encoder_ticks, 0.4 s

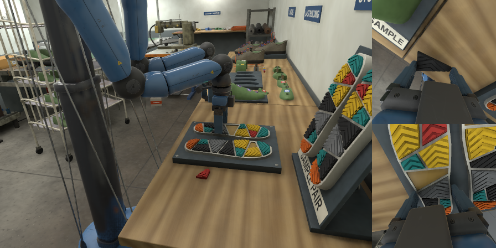R joints -40 13 85 0 -99 43, 418 64 41, 0 0 -100, -7 -100 0, 87. L joints 33 -12 116 0 -103 -1, 312 366 48, 0 0 -100, 53 -85 0, 85. Torso joints 791. Base. Camera 525 -781 432, -25 88 -41, 97 26 -5
1597,2199,3020,2048,925,2543,87,2421,1907,3363,2047,876,2037,85,791,0,0,2048

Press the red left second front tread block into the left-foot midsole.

1672,2129,3136,2048,880,2294,48,2195,1916,3375,2049,853,2183,77,791,0,0,2048
